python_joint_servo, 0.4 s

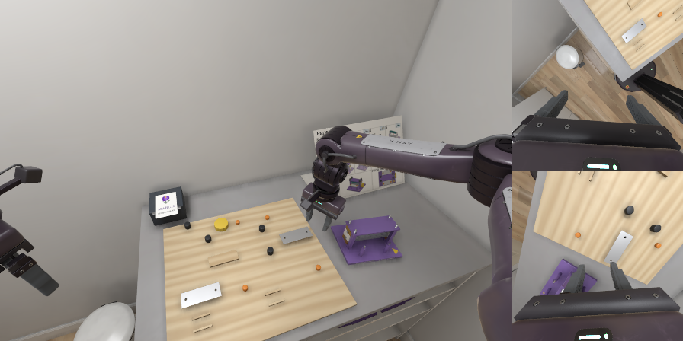R joints 92 54 -110 83 -72 3 -2, 516 -355 148, 0 -1 -100, 85 52 0, 46. L joints 145 46 -139 111 -73 31 98, 453 270 351, 0 0 -100, -71 -70 0, 110. Torso joints 878. Base. Camera 137 -28 739, 73 -25 -64, -32 -95 0
right.servo_j([1.613, 0.951, -1.923, 1.452, -1.260, 0.055, -0.040])
right.gripper.move(0.046)
left.servo_j([2.526, 0.809, -2.427, 1.938, -1.277, 0.535, 1.708])
left.gripper.move(0.110)
torso.move(0.878)
base.move(0.000, 0.000, 0.000)

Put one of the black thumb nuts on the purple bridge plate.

right.servo_j([1.540, 0.681, -1.973, 1.373, -1.153, 0.055, -0.187])
right.gripper.move(0.036)
left.servo_j([2.525, 0.810, -2.428, 1.939, -1.275, 0.533, 1.709])
